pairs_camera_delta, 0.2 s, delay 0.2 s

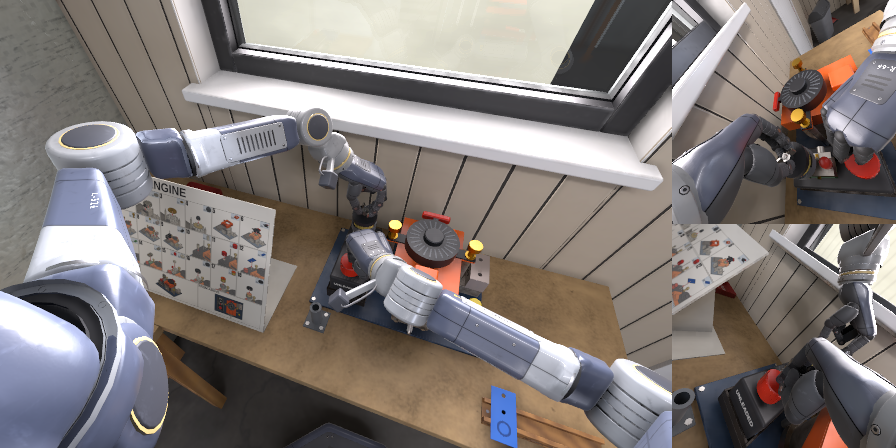R 37 79 667, -12 36 93, -31 -90 31, 0, tips 21 44 80, 17 51 125, 6 44 74, -10 40 66, -22 38 60. L 65 -33 685, 0 65 76, -100 7 -6, 8, tips 15 -35 124, 24 -58 126, 6 -58 125, -10 -41 59, -21 -40 53. Base. Camera 690, 0 -65 -76

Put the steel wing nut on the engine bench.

R: position x=+3 y=+8 z=+14 rotation rx=-1.3 ry=+1.1 rz=-0.3 thumb thumb_x=+0 thumb_y=+0 thumb_z=+0 index index_x=-2 index_y=+11 index_z=+2 middle middle_x=+0 middle_y=+0 middle_z=+1 ring ring_x=+0 ring_y=+0 ring_z=+0 little little_x=+0 little_y=+0 little_z=+0 | L: position x=+0 y=-12 z=-11 rotation rx=-0.1 ry=+0.0 rz=+0.0 grip=-8 thumb thumb_x=+0 thumb_y=-9 thumb_z=-2 index index_x=-1 index_y=+5 index_z=-1 middle middle_x=+0 middle_y=+4 middle_z=-2 ring ring_x=+0 ring_y=-1 ring_z=-2 little little_x=+0 little_y=-1 little_z=-2 | base forward=+0 left=+0 turn_left=+0.0
